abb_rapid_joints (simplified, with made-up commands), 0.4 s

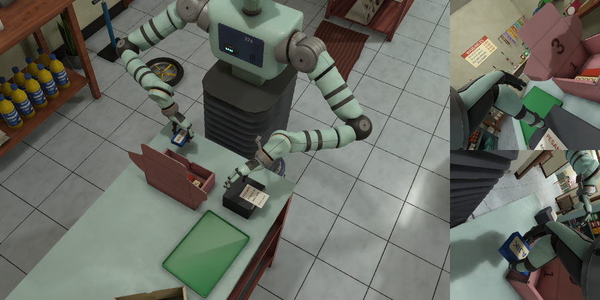R joints 43 49 -54 119 88 -72 -12, 369 -82 898, 18 -5 -98, -9 99 -7, 44, tips 13 8 105, 18 65 105, 4 65 105. L joints 16 61 -28 124 36 -46 56, 472 221 955, 37 -21 -90, -85 31 -42, 75, tips 13 4 105, 18 -83 106, 3 -83 106. Torso joints 298. Base. Camera 1151 578 2180, -51 -30 -80, -53 85 2
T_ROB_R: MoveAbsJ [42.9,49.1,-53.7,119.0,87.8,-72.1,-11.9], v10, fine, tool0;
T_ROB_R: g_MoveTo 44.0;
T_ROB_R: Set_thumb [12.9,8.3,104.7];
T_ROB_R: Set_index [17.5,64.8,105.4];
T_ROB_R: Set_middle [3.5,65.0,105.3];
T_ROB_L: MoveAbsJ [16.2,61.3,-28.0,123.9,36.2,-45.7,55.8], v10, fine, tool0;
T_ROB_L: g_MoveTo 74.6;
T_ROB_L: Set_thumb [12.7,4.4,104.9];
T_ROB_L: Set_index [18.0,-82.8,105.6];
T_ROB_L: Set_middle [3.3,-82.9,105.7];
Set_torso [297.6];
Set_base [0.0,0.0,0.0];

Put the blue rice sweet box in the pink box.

T_ROB_R: MoveAbsJ [53.1,45.0,-53.2,109.3,95.1,-75.1,-10.8], v200, fine, tool0;
T_ROB_R: g_MoveTo 29.1;
T_ROB_R: Set_thumb [12.9,21.6,103.7];
T_ROB_R: Set_index [17.3,56.7,104.4];
T_ROB_R: Set_middle [3.6,59.3,104.2];
T_ROB_L: MoveAbsJ [16.3,61.3,-28.0,123.8,36.3,-45.7,55.8], v10, fine, tool0;
T_ROB_L: g_MoveTo 74.2;
T_ROB_L: Set_thumb [12.7,4.3,105.0];
T_ROB_L: Set_index [17.9,-82.0,105.6];
T_ROB_L: Set_middle [3.4,-83.1,105.7];
Set_base [0.0,0.1,0.0];
